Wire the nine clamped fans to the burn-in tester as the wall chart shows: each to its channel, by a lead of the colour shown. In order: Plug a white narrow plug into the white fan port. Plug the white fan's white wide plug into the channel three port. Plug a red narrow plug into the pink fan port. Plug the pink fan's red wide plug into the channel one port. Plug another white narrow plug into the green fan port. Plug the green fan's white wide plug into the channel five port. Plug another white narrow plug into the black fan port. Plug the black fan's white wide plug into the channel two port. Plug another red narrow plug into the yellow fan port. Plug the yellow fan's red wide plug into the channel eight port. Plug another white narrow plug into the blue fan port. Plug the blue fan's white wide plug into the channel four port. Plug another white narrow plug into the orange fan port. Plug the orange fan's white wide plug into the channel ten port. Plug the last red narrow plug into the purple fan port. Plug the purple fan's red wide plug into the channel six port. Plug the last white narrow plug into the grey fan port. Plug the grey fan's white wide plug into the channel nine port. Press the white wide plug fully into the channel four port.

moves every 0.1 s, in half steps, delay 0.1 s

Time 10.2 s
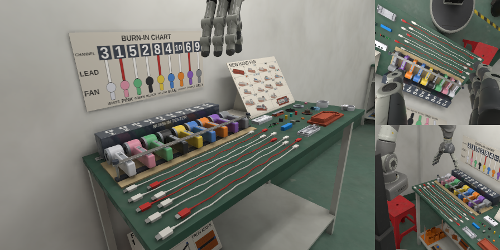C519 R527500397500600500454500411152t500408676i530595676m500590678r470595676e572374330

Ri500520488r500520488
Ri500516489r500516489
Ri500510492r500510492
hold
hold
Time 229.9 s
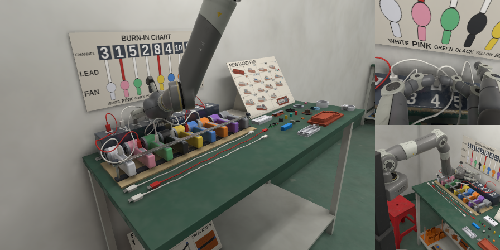C519 R455555451445534576579491561008t500482658i530594677m500513660r470594677e542447381

Rt500508495m500488493
Rt500510494i500501500m500484491
R500502500497500497500t500513493m500481489
R500502500492502494500
R502502501486502488500t500512493i500499500m500483490r500499500
R502502501482502484500t500508495i500498501m500487493r500498501
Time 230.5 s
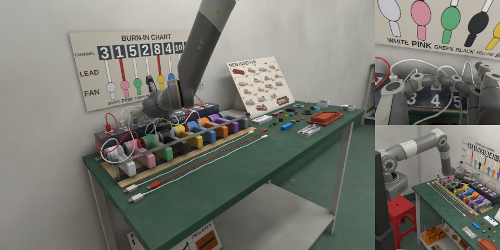C519 R455555452446538575579491561008t500482659i530595676m500513660r470595676e542446380

R502502501477502483500t500509495m500486493r500499501
R500502503474504481500t500510494m500484491
R502502504476504479500t500512493m500482490r500501500
R500502503477502481500t500513493i500501500m500481489
R502502501483502486500m500480488
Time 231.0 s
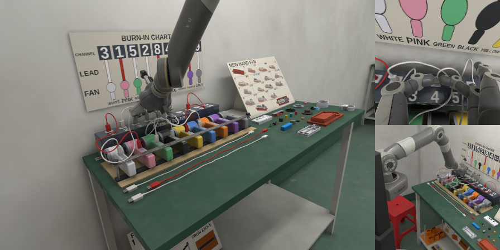C519 R455555452456560566579491561008t500482659i530594677m500514661r470594677e539437375

R503504503491502492500t500513492
R502504501494502495500
R500502500494500495500
R508518499492500494500e467510464
R521536500492502491500e448526440
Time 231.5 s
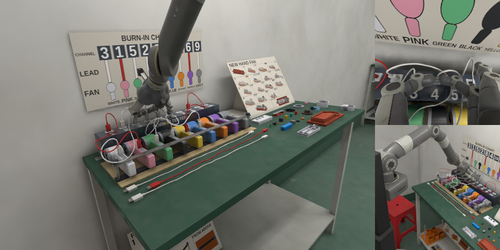C519 R455555452461571559579491561008t500482659i530595677m500514661r470595677e533434367

R523536501492504491500e437540423
R505518507495502493500e437548413
R485496508497500497500e442554411
R481492507494500495500
R488498505489502491500
